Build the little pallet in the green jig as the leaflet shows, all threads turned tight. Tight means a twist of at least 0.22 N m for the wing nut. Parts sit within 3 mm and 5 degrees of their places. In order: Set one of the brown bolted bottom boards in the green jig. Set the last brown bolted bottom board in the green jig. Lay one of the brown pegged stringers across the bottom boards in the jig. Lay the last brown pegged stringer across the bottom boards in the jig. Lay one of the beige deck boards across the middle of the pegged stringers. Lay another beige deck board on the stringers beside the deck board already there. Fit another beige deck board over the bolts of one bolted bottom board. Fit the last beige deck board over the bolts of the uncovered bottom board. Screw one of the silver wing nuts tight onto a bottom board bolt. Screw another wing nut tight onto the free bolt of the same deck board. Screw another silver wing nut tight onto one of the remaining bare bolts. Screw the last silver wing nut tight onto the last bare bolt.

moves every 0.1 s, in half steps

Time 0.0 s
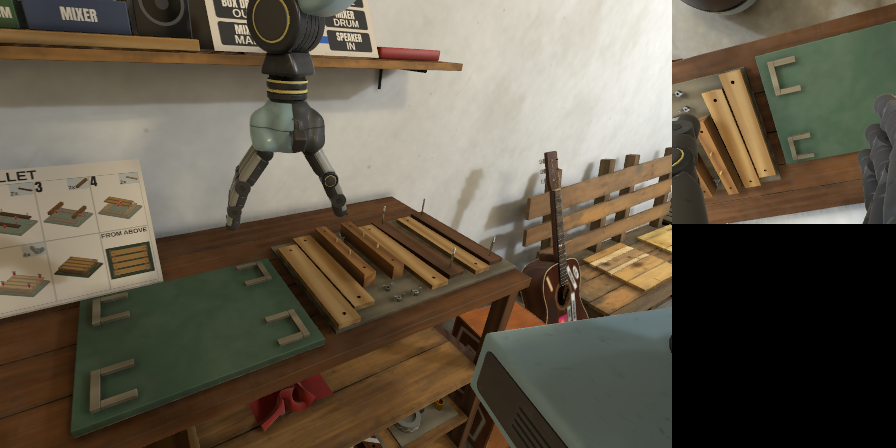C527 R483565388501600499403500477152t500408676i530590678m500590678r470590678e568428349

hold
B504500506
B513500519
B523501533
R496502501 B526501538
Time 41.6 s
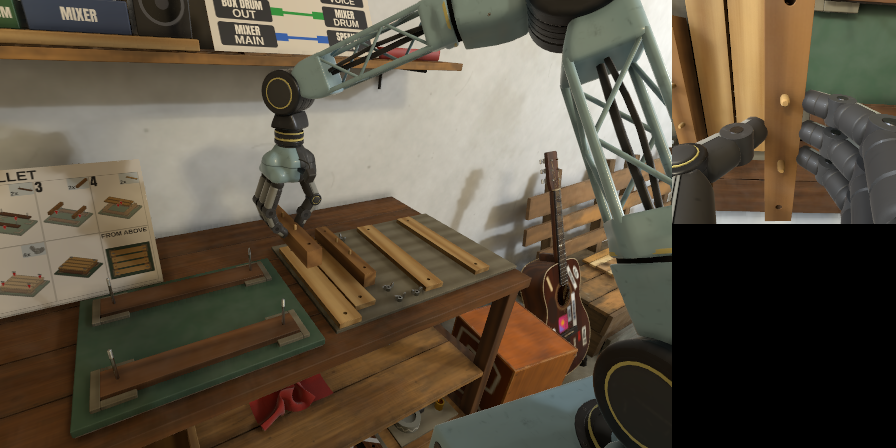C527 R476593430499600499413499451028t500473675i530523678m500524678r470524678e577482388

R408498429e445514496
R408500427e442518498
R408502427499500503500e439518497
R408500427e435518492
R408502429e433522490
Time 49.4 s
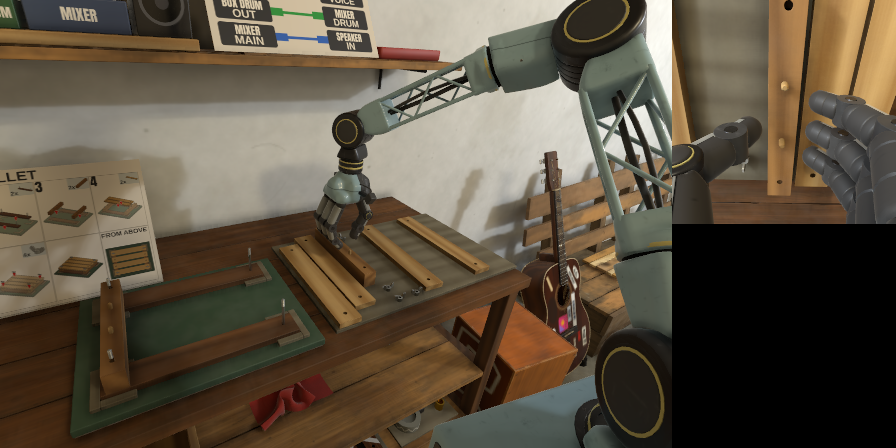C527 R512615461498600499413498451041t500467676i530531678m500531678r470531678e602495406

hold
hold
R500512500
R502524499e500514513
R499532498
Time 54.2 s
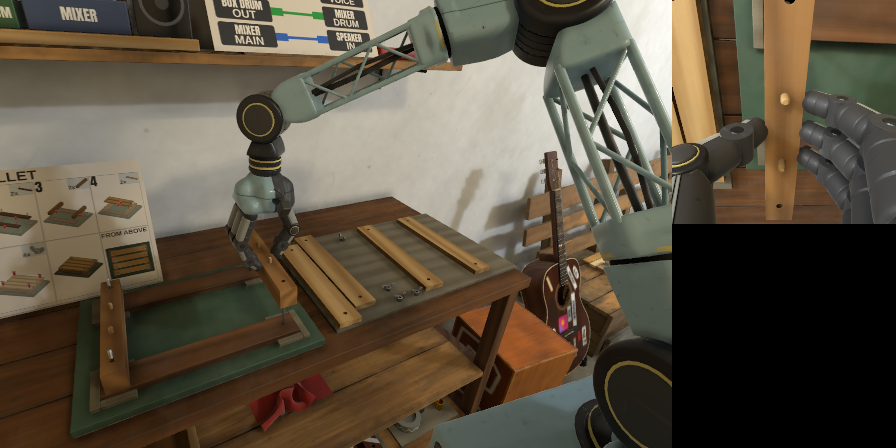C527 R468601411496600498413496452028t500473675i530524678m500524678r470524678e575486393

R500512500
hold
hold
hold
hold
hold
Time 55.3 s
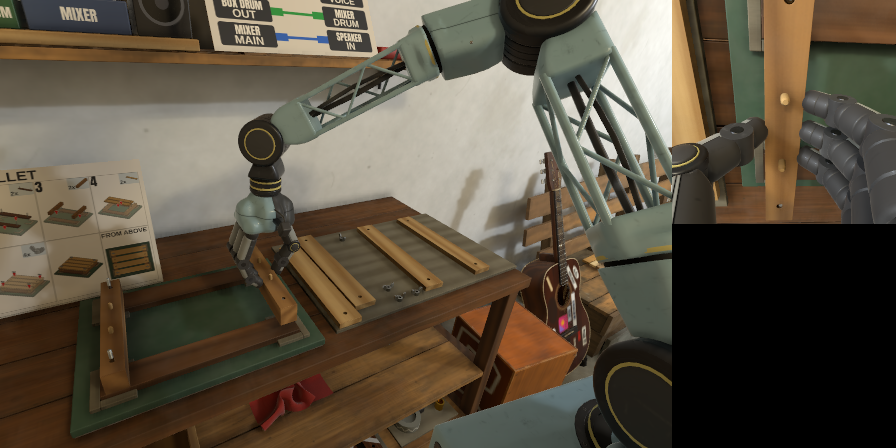C527 R468612411497600498413496452028t500473675i530524678m500524678r470524678e573490396

R499532498
R500524500
R502516499
hold
hold
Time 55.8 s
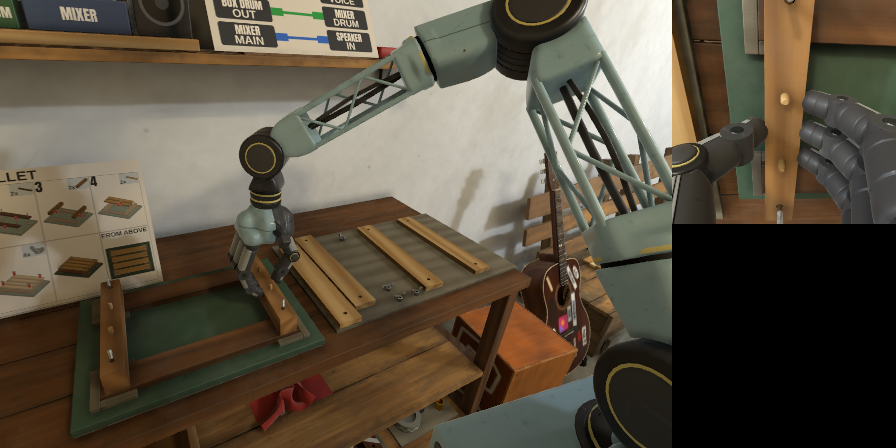C527 R468617411496600498412496452028t500473675i530524678m500524678r470524678e571492397

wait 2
R500500500t500515495i500491497m500491497r500491497
R500502500t500501500i500499500m500499500r500499500
Rt500499500i500501500m500501500r500501500
R503498501
R503484503t500500499i500501500m500501500r500501500
R508464505t500499500e519490495
R527450522t500497500i500503500m500503500r500503500
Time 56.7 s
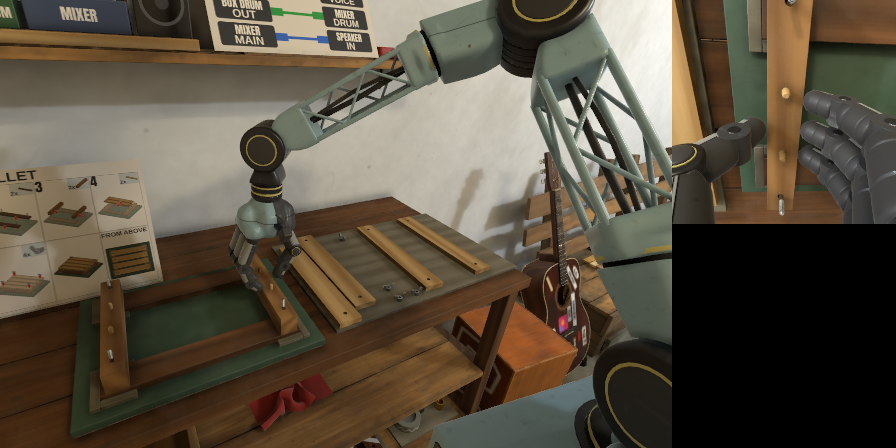C527 R469612411496600499413496452032t500471675i530526678m500526678r470526678e572490397

R551452541t500498501
R573474561t500494501i500506500m500506500r500505500
R583500572501498497500t500491501i500508500m500508500r500508500
R587520581t500489500i500511500m500510500r500510500
R581526583t500491500i500509500m500509500r500509500e552514526
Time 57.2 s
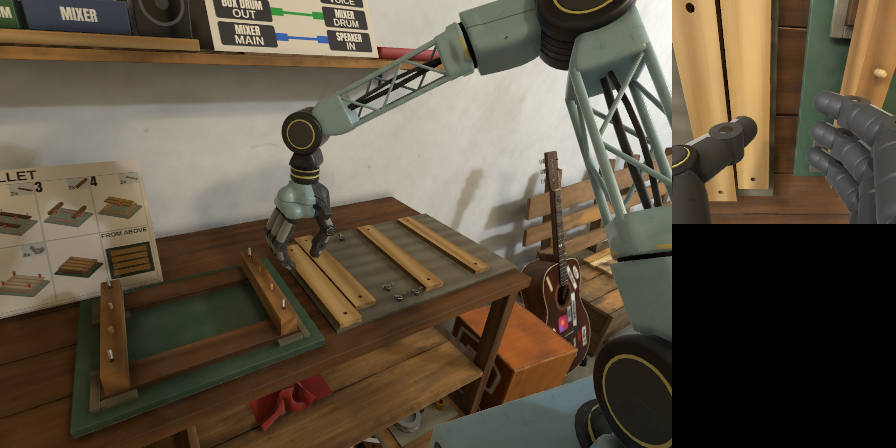C527 R488610428497600499413497451053t500461676i530537679m500537678r470537678e587487397

R579530584499500498500t500495500e550522531
R574532586e543524531
R566532582501500497500e536524528
R558530573e529522526
R540532547e518520519
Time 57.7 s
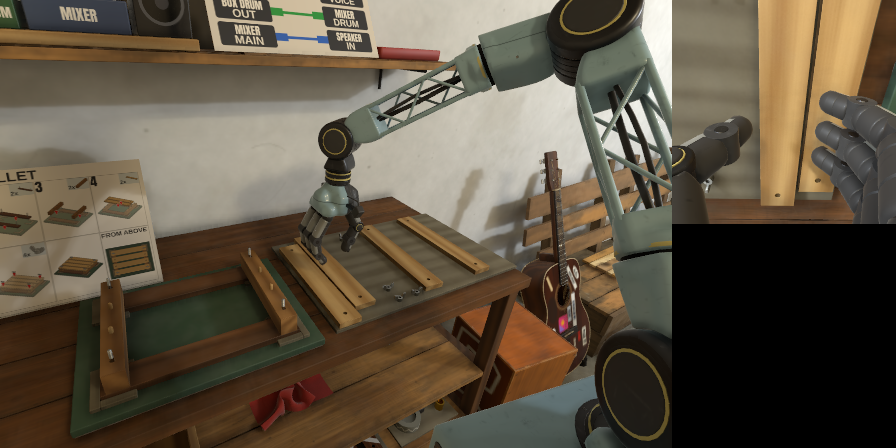C527 R505618448498600499413498451060t500458676i530540678m500541678r470540678e598493404

R519530523e505516515
R505518507
R500506500
hold
hold
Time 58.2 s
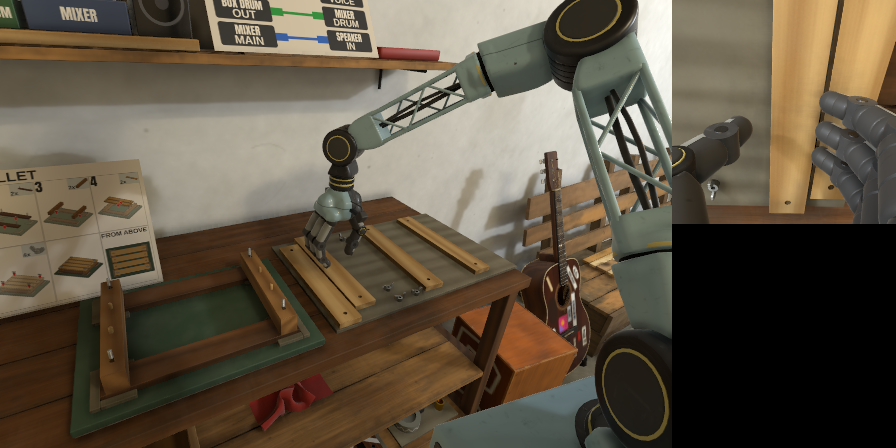C527 R506621450498600499413498451060t500458676i530540678m500541678r470540678e598495406

R500504500502500495500
R499508498505500492500
R497514497507500489500
R497516497505500492500
R498518501502500495500
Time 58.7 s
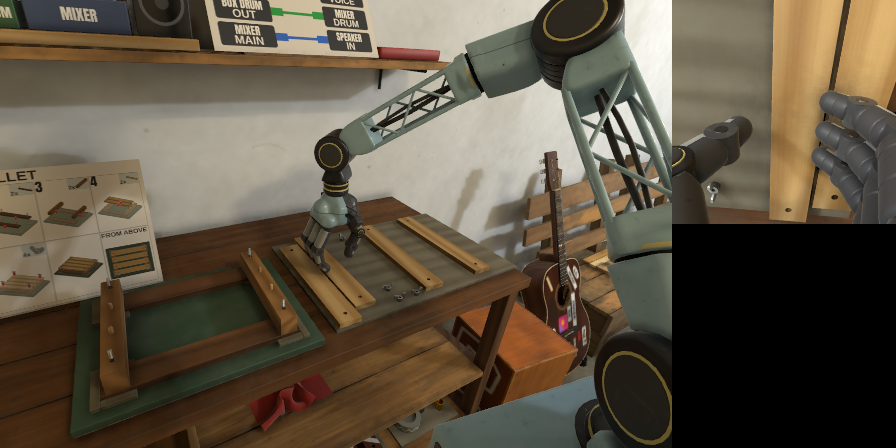C527 R506624450505600503413506451060t500458676i530540678m500541678r470541678e593495406

R500516500
R500510500
R503508501i500501500
R510508505
R518508508m500501500
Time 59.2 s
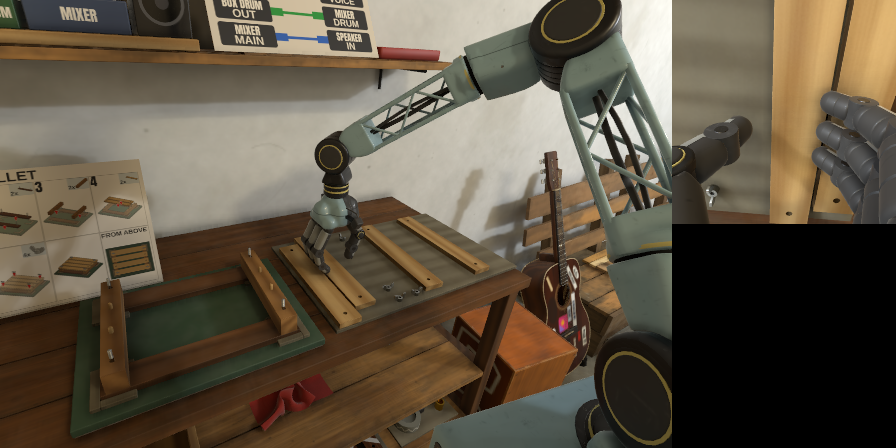C527 R507625450504600502413505451061t500458676i530542678m500542678r470541678e593496406

R523508511
R524508513m500498500
R524508513
R521508511i500497500m500497500
R515508507
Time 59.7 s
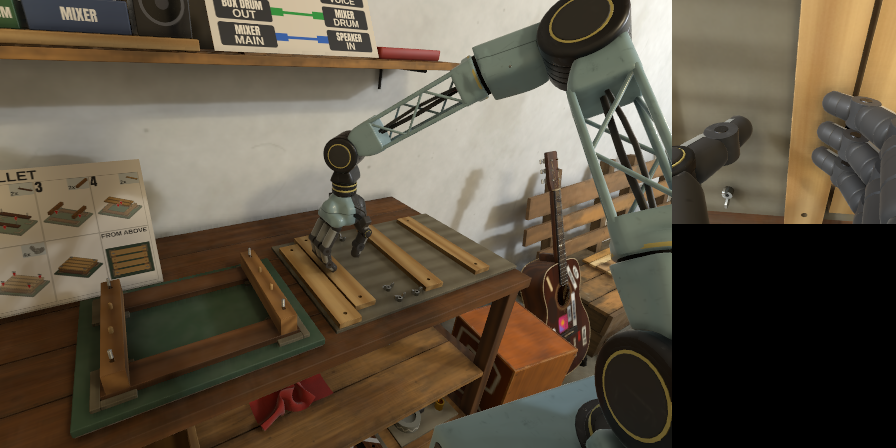C527 R511625453504600502413504451061t500458676i530543678m500542678r470541678e596495406

R510506503i500496501m500497500
R505500502m500497500
R504494501i500496501
R502494499i500496500m500499500
Ri500499500m500501500
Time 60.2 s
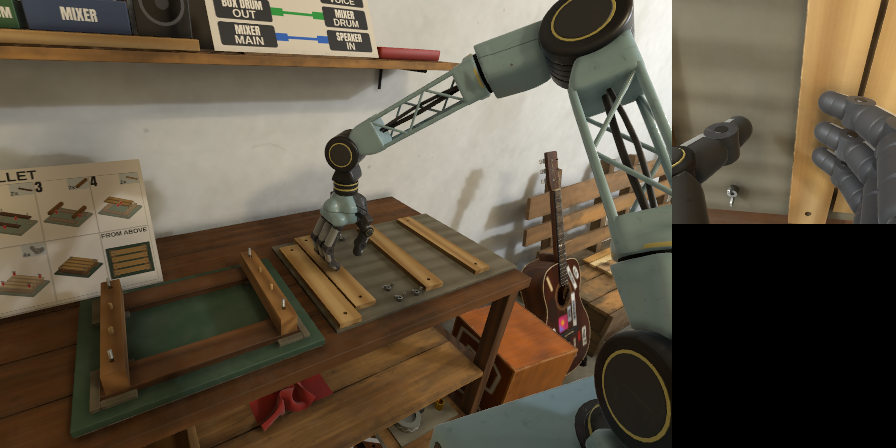C527 R512624453505600503413505451059t500458676i530539679m500540678r470541678e596495406

R500498500i500501499
hold
R497498499t500498500i500502500m500502500r500501500
R487498494i500503500m500502500
R476496487t500499500i500501500m500501500r500499500
R471500485m500499500r500499500
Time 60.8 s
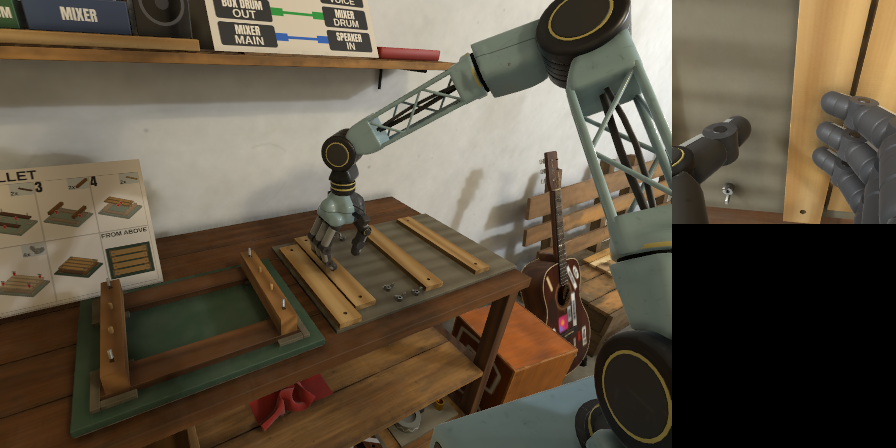C527 R510624452505600503413506451062t500456676i530542678m500542678r470541678e595494405

R476504487i500499500m500499500
R487510494
R497512499
R508510504e507506508
R516508509e513506506
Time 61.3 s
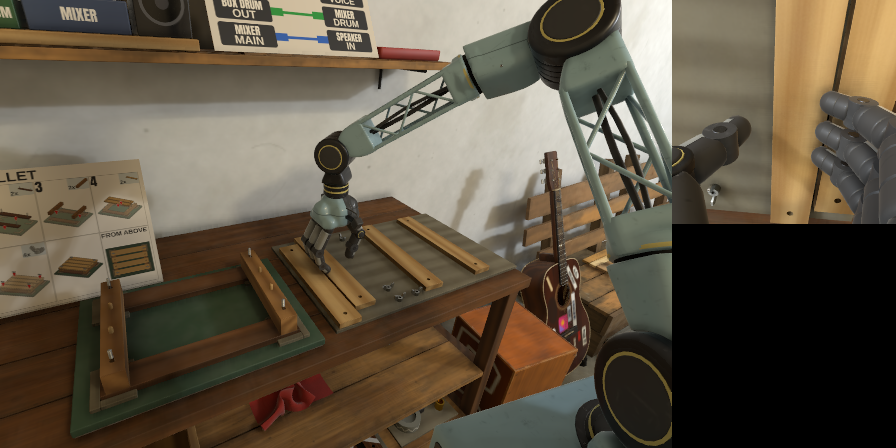C527 R507625450505600503413506451061t500457676i530541678m500541678r470540678e593495406

R521506511r500501500e514502503
R523506511t500499500i500500501m500502500r500502500e511500500
R521506511r500503500e508498499
R521506511t500501500i500498500m500500501r500501500e508500499
R515500507t500502500i500498500m500499500r500499500
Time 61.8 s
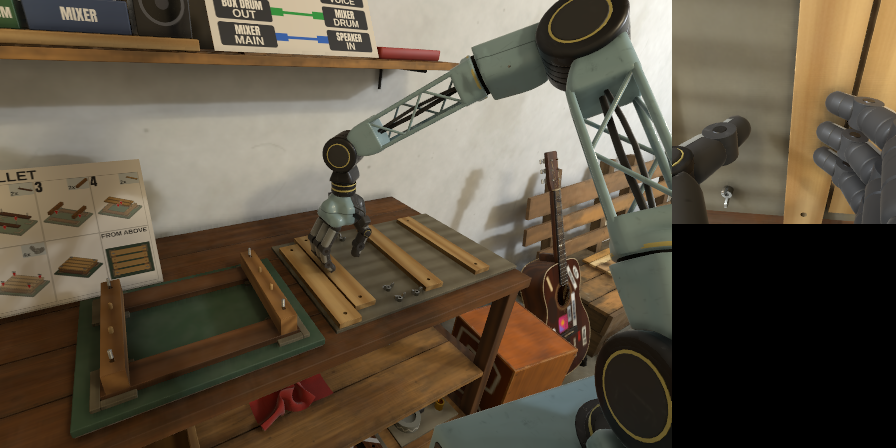C527 R511625453504600502413505451063t500456676i530546678m500542678r470542678e596496407

R508494504t500508499i500495500m500496500r500495500
R502492499t500514498i500493499m500492499r500492499
Rt500499500i500497500m500501500r500499500
Rm500503500r500503500
Rt500492501
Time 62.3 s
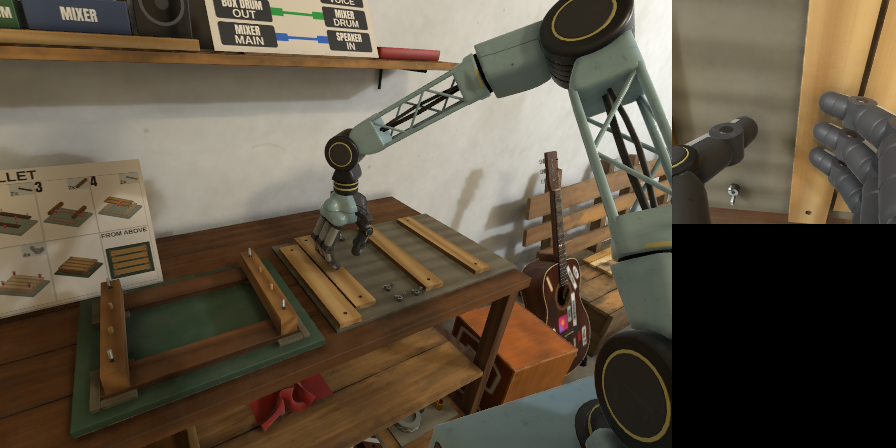C527 R512624453505600503413506451055t500461675i530540678m500539678r470539678e597495406

R497500503t500497500i500499500m500501500r500501500
R488500513t500496500i500502500m500502500r500502500
R476500528r500502500
R459500547499500503500
R445500560
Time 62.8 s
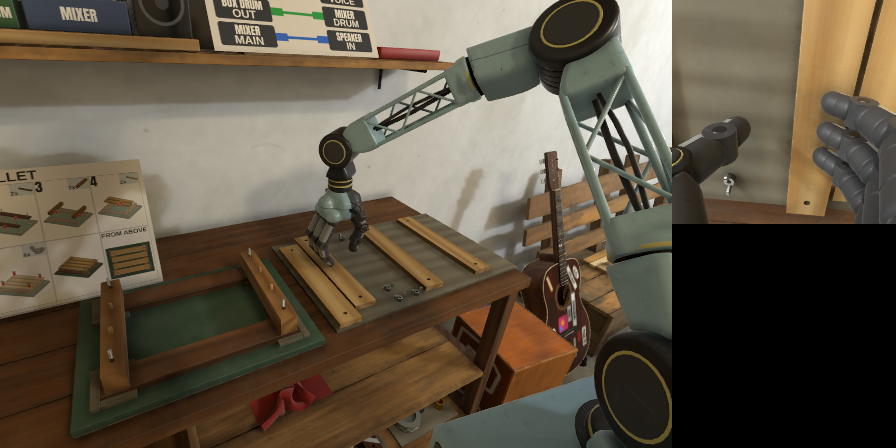C527 R508624458505600502413505451063t500456676i530542678m500542678r470542678e594498409

R435500573499500503500
R429498579499500503500e452564543
R427498582499500504500e449570542
R429498581499500504500e445570537
R434500571e442564527
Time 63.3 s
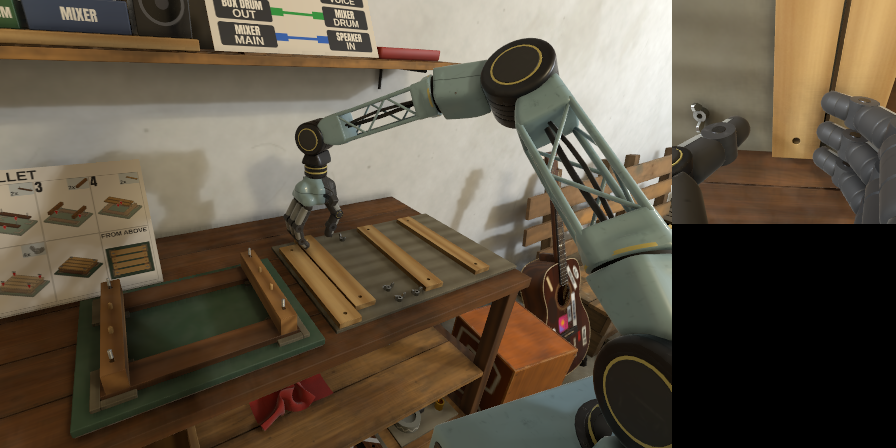C527 R490624478502600500413502451063t500456676i530542678m500542678r470542678e581515419

R443502561501500504500e447558524
R461510544
R476518528
R490524512
R498526505
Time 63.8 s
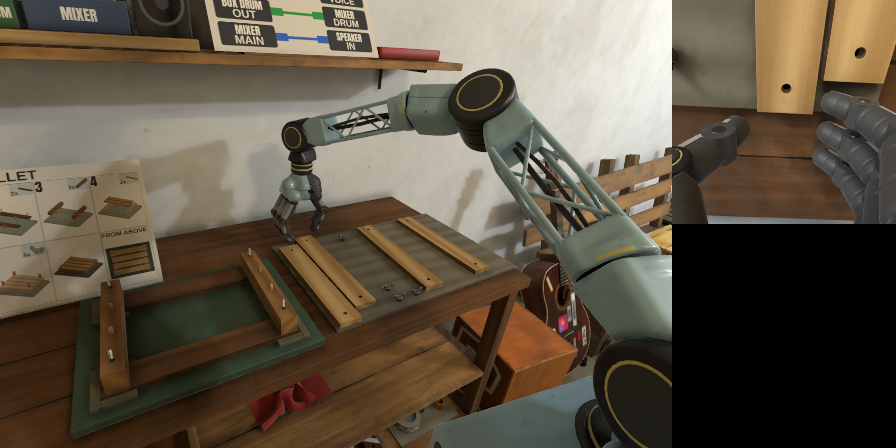C527 R481627488500600500413500451063t500456676i530542678m500542678r470542678e571526423

R511516507
R520506510
R528500513
R531500514
R531500516
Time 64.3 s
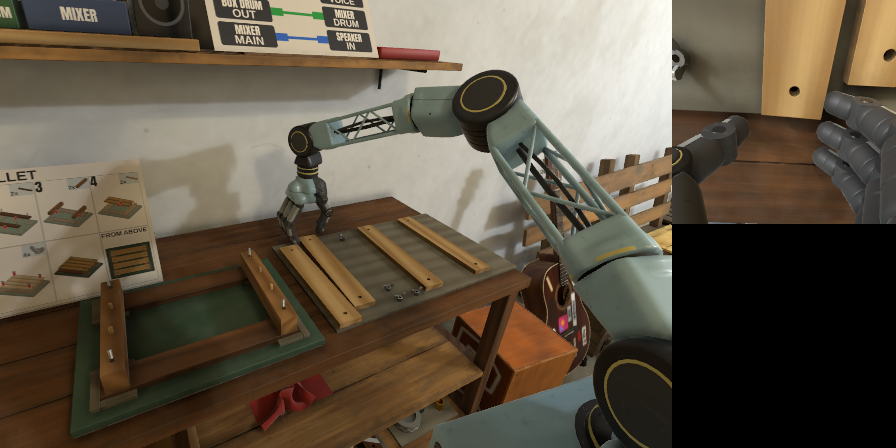C527 R485629491500600500413500451063t500456676i530544678m500542678r470542678e574526424

R531500516
R530500517i500498500
R529500515
R526500514
R523496511i500497500
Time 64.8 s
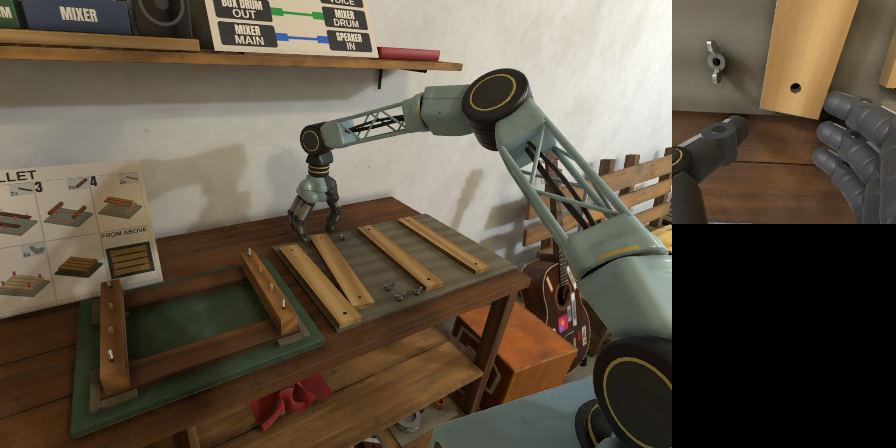C527 R493629494500600500413500451063t500455676i530543678m500542678r470542678e579526425

R513484506
R503470497t500502500i500499500m500499500r500499500e509490497
R503464480500502500500t500503500i500499500
R511468460500506500500t500510499i500496500m500495500r500495500
R520478433500510500500t500501500i500499500m500499500r500499500
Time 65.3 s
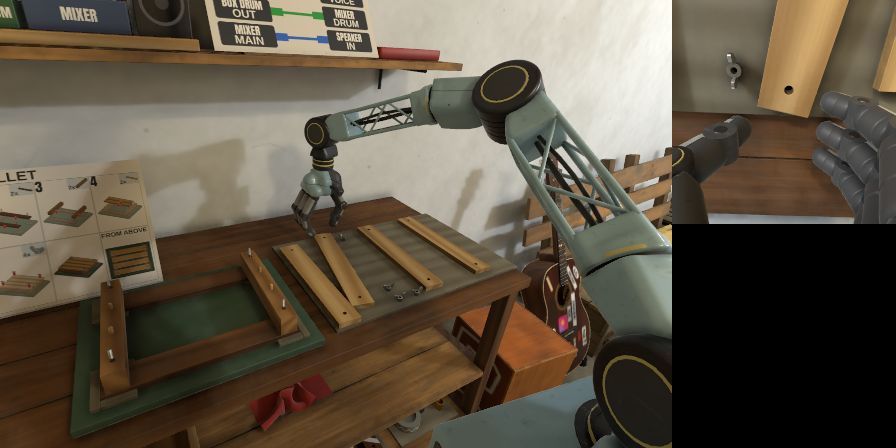C527 R495623492500600501412500452059t500459675i530541678m500541678r470541678e583520423

R528490413500512500500
R535498402498512501500m500501500
R536498400498512501500e541436460
R534498400498512501500e538440459
R535498402498514501500e531442457
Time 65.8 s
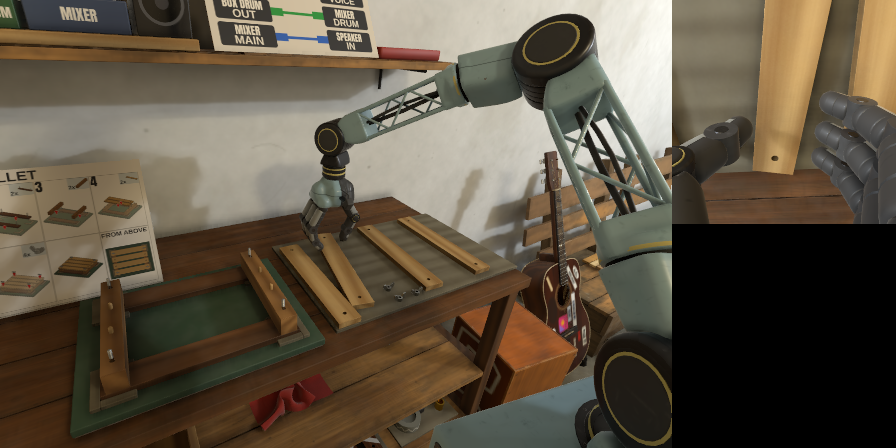C527 R503622468500600501407500462059t500458675i530540678m500540678r470540678e593503412

R531498410497512499500
R527498422497510499500
R520500444498508501500
R514500463
R507500483
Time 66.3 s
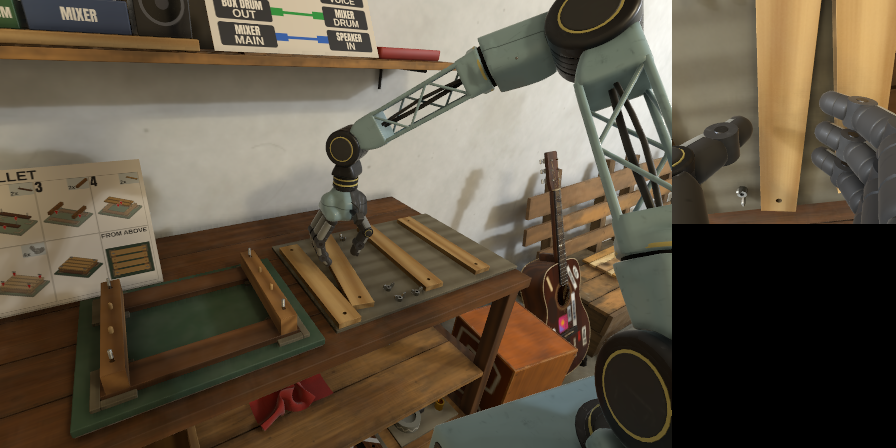C527 R510622450500600501405500470059t500458676i530540678m500540678r470540678e597492403

R500500494497500499500
hold
hold
R502510506499500503500
R503522508
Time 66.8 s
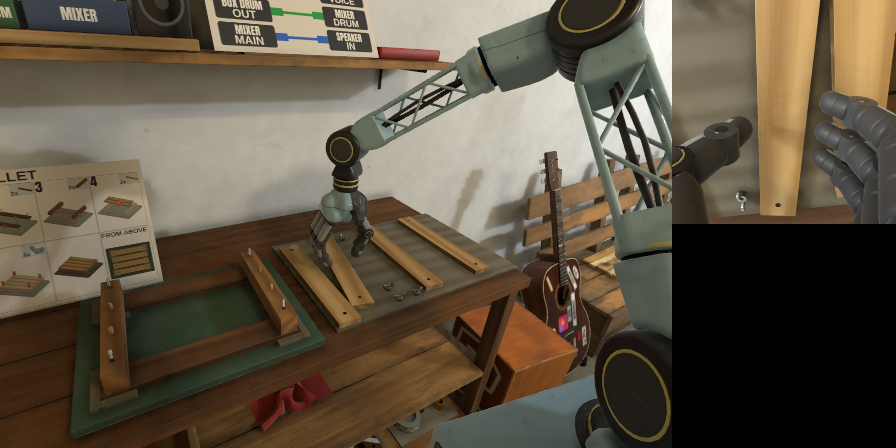C527 R510622450500600500405500470059t500458676i530540678m500540678r470540678e597492403

R503530509
R501528504
R501524502501498502500
R500520500
R500512500
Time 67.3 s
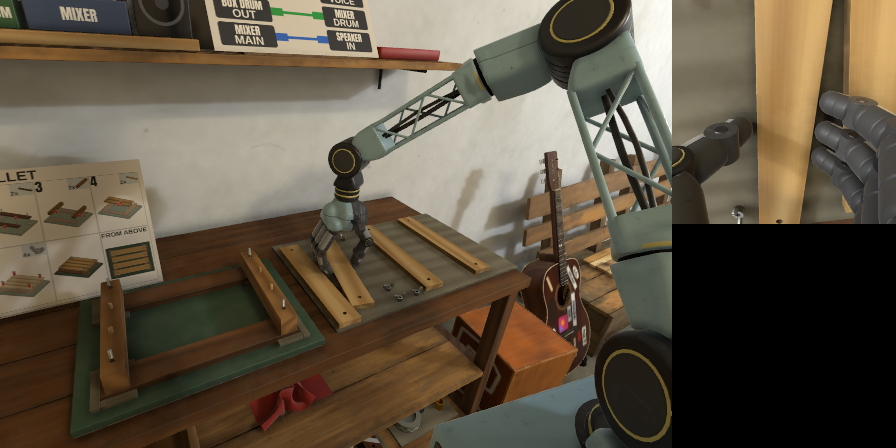C527 R510629451498600500405498469059t500458676i530540678m500540678r470540678e597495406

hold
hold
R500502500
R497504499t500501500i500498500m500499500r500499500
Rt500504500i500495500m500495500r500495500
hold
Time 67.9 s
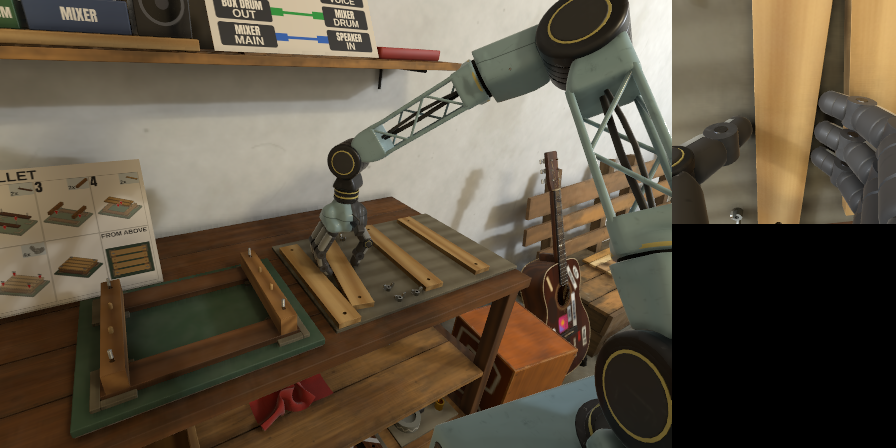C527 R510629451499600500405499469058t500458676i530540678m500539678r470539678e596495406

Ri500495500m500495500r500495500
Rt500505500i500495500m500495500r500495500
Ri500495500m500495500r500495500
R500504500t500500501i500495500m500501500r500501500
Ri500495500
Rt500506499i500497499m500497499r500497499
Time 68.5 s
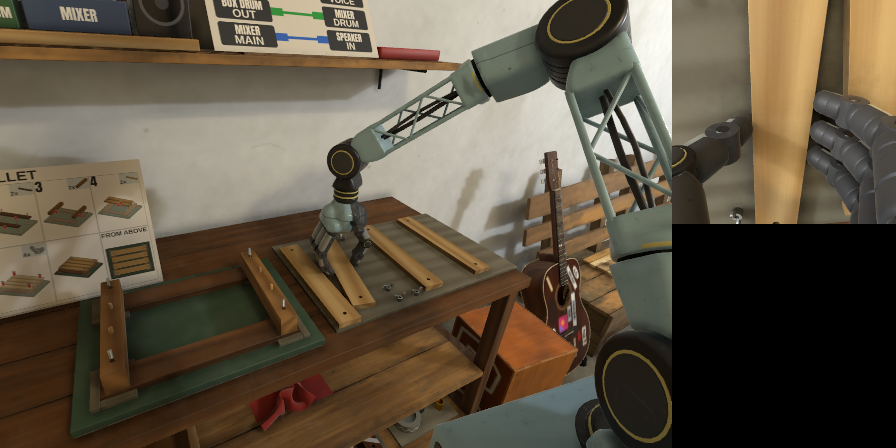C527 R510629451499600500405499469054t500458676i530534679m500536678r470535678e596495406

Rt500519496i500491498m500489498r500489498
Rt500531490i500485496m500483496r500483496
Rt500534489i500483496m500483496r500483496
R498500501t500534489m500483496r500483496
R500484500
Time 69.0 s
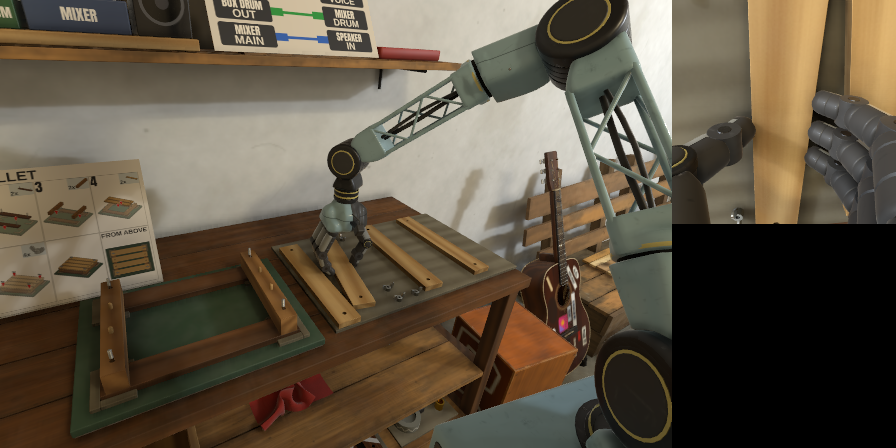C527 R510629451499600500405499469049t500461675i530533678m500533678r470533678e596495406

R497464497500504500500i500483495e511488490
R484446485500514500500i500482495m500482495e500476477
R470438475500526500500
R455436463500534500500
R452438460500540500500
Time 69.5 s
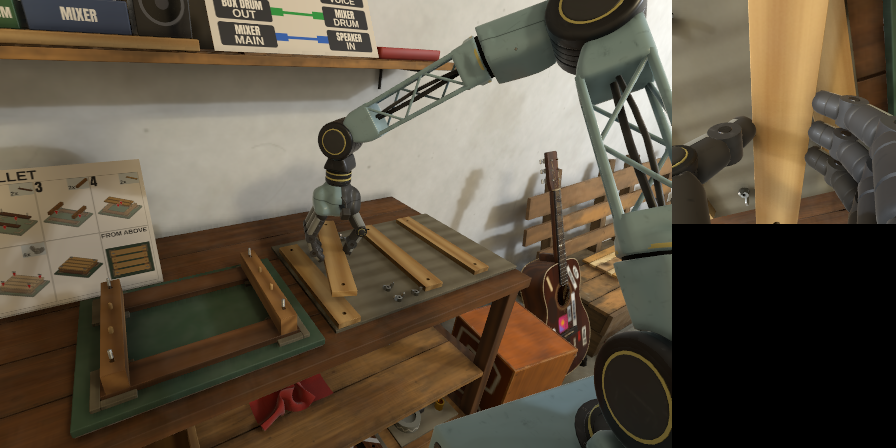C527 R503615445499600500401499488049t500461675i530533678m500533678r470533678e594489400

R451442458498540501500
R448444457498540501500
R444448452500540500500
R440456445500542500500
R436466440501540502500e458482466
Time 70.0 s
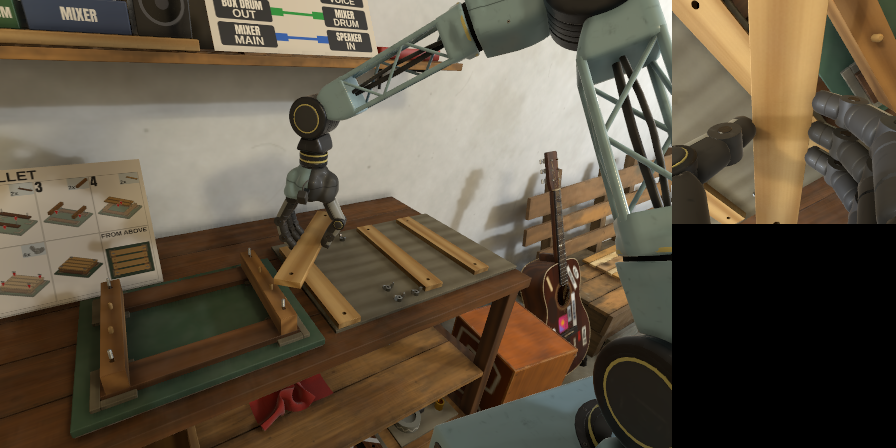C527 R489603433499600501403499525049t500461675i530533678m500533678r470533678e584481388

R433472437501540502500
R428482430498540501500
R421488424498540501500
R420496420498540501500
R417500417501538502500
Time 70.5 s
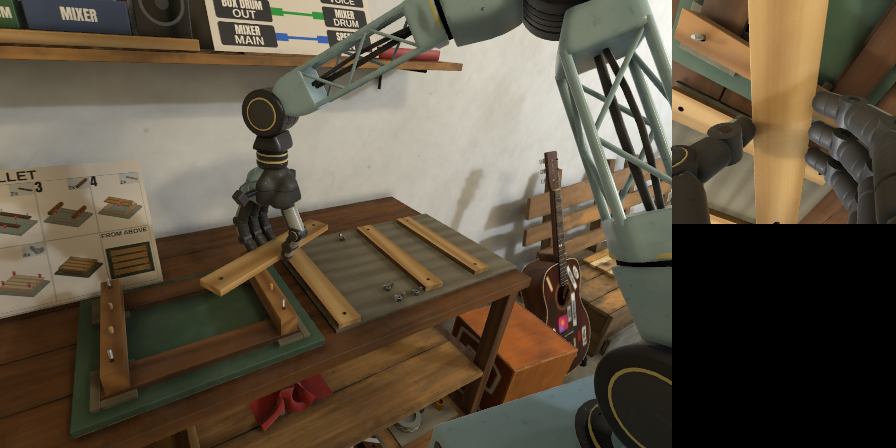C527 R470599415499600501418499557049t500461675i530533678m500533678r470533678e570479380

R417506417501538502500e436508476
R417512417500536500500e435512479
R419512417498536501500e433516480
R417512417501536502500e433514473
R423512424501534502500
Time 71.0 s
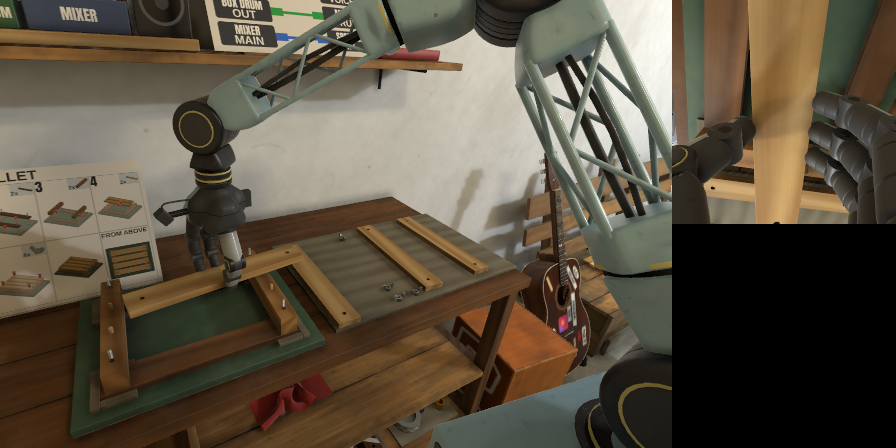C527 R449602394499600502441498581049t500461675i530533678m500533678r470533678e553482374

R434512435501528502500
R456518456499518503500
R478524476499510503500
R495518493
R499506498
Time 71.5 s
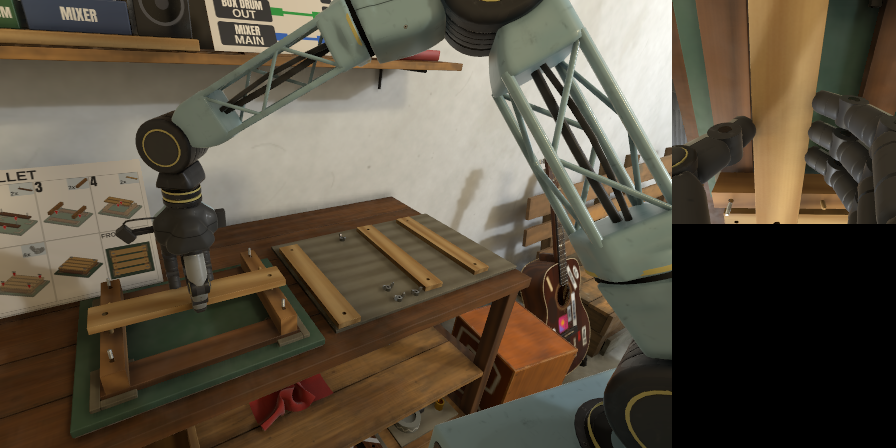C527 R440607385499600501451498587049t500461675i530533678m500533678r470533678e544485371

R502498499500500500500
hold
R501502502
R503508503502500499500
R505516502503500497500
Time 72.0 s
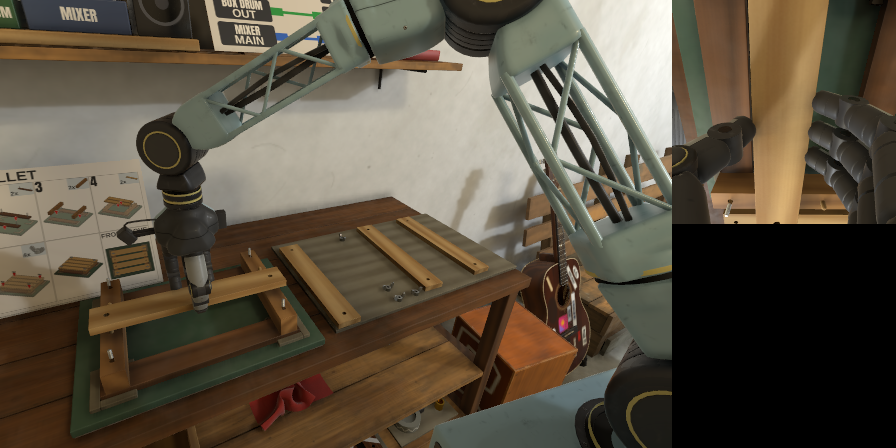C527 R441608386500600502451498587049t500461675i530533678m500533678r470533678e543485371

R504516501
R501514502
R500510500
R499510498
R502512499
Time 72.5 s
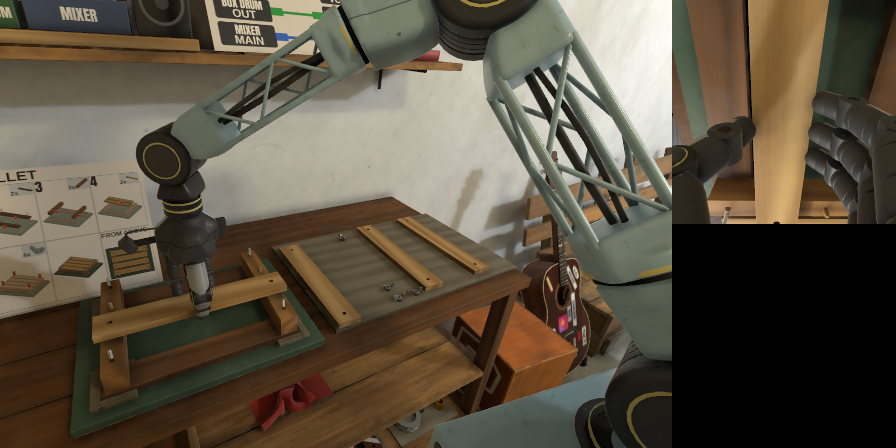C527 R441612386501600503451498587049t500461675i530533678m500533678r470533678e542486371

R503510501
R500506500
hold
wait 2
R502500499t500517496i500491498m500491498r500491498
R502502499t500500499i500499500m500499500r500499500
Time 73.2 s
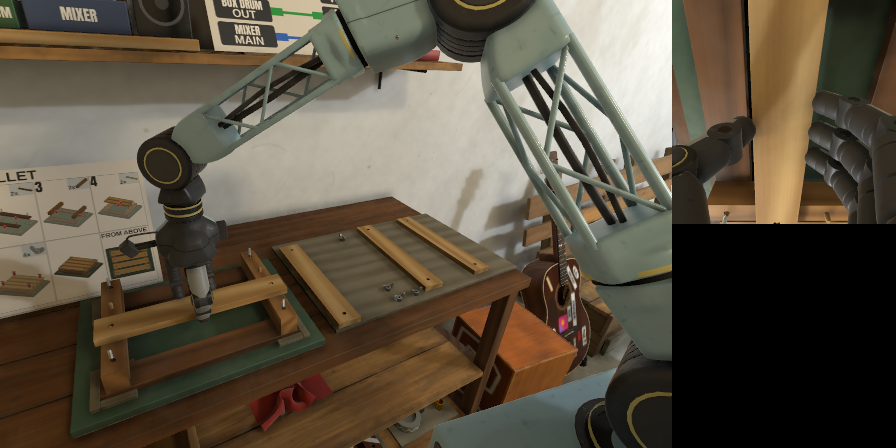C527 R441613386501600503451498587050t500461675i530533678m500534678r470534678e541487372

Rt500499500i500501500m500501500r500501500
R501498502
R506484504500496500500t500501500i500501500m500501500r500501500
R512466510500492500500t500501500
R532454523500482500500t500497500i500504500m500504500r500504500
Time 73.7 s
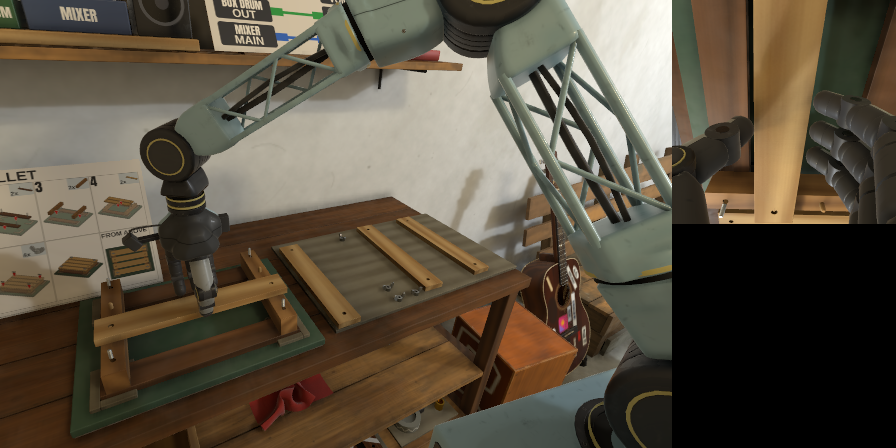C527 R443609387500600503448498585053t500459675i530535678m500535678r470535678e543485371

R550452537500472500500t500496500i500507500m500507500r500507500e560474512
R565454551500462500500t500497500
R573456554500460500500
R579468561500458500500
R587480564499458498500
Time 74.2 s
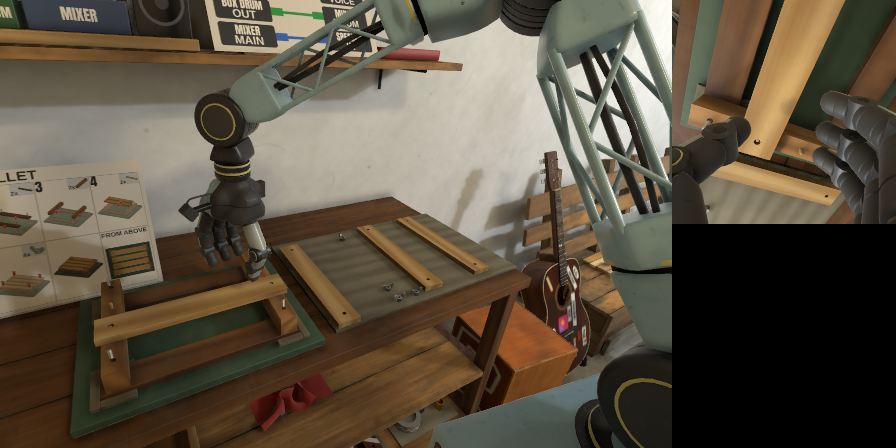C527 R460599400499600503422497563062t500456675i530542678m500541678r470542678e560478374

R592494573499460498500
R593500575499462498500e570492523
R595508574499464498500e569496526
R595514574499464498500e566498525
R594518572499464498500e562500524
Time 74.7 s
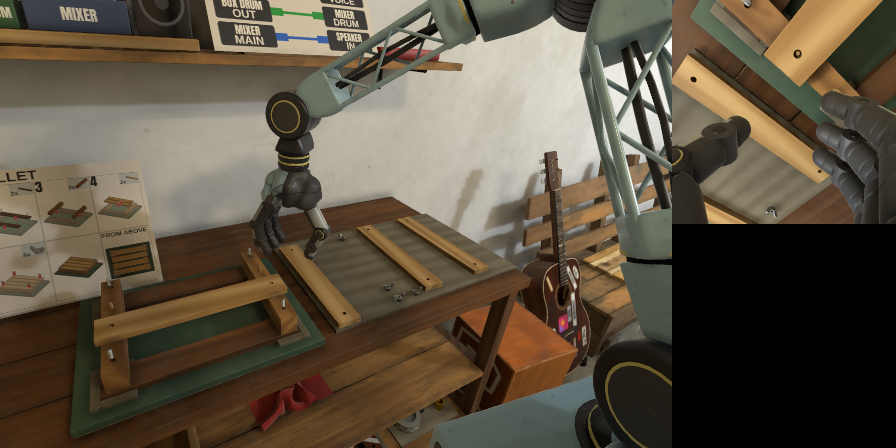C527 R484600419498600502406498533062t500456675i530542678m500542678r470542678e578476379

R594520572499466498500e563504526
R595522574499468498500e561508527
R592524573499466498500e561512527
R592524571500466500500e559514528
R592526573500468500500e560516529
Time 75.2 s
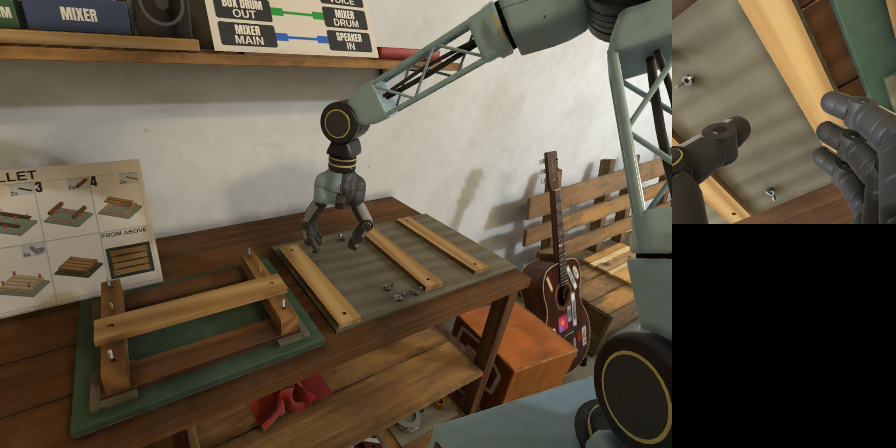C527 R508606437498600501400498504062t500456675i530542678m500542678r470542678e594478386

R594526572501470497500
R592528573501468497500e537510514
R592526571501468497500e522502503
R592526571500468500500e516502503
R594526572500468500500e510502505
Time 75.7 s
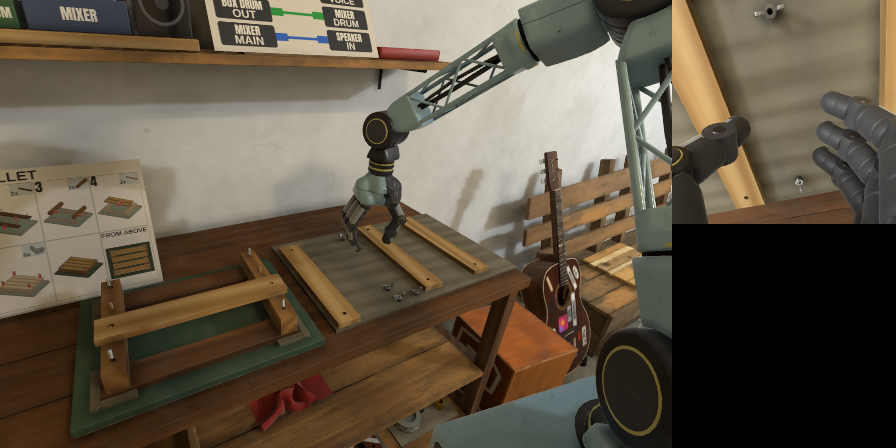C527 R531613456498600500403498476062t500456675i530542678m500542678r470542678e604480390

R592526573499468498500e502504506
R583524566501470497500e499508509
R574524558501474497500e497508510
R552526539502482499500e498510511
R526526520
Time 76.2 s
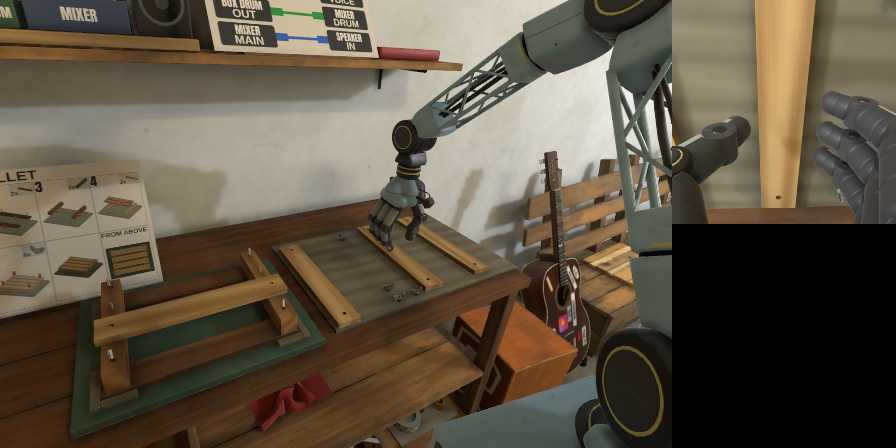C527 R549620469498600499411498455062t500456675i530542678m500542678r470542678e605483393

R508518505
hold
hold
hold
R496512499
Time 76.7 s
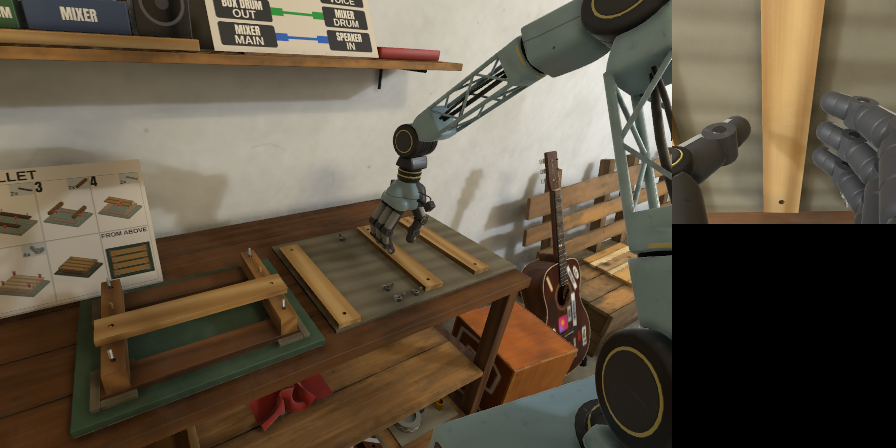C527 R550621470498600500410498455062t500456675i530542678m500542678r470542678e605484393

R493524498
R493532498
R496530499500498500500
R499526498
R500522500
